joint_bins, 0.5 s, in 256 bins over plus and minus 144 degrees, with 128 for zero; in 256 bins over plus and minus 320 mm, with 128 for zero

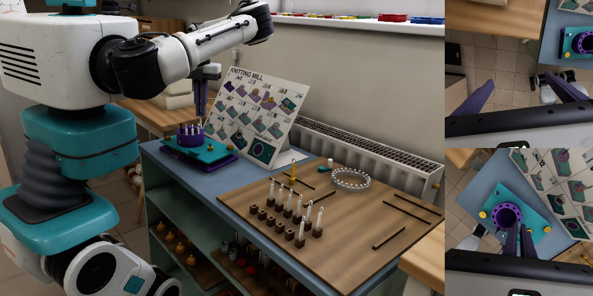R joints 105 14 -105 88 -75 80 46, 465 -29 878, -1 0 -100, 40 -91 0, 7. L joints -22 128 32 108 124 -83 34, 399 324 1007, 0 0 -100, 0 -100 0, 128. Torso joints 287. Base. Camera -358 -750 1236, 73 55 -41, 61 -79 1

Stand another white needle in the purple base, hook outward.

128 128 128 128 128 127 128 1 128 128 128 128 128 128 128 255 128 128 128 128
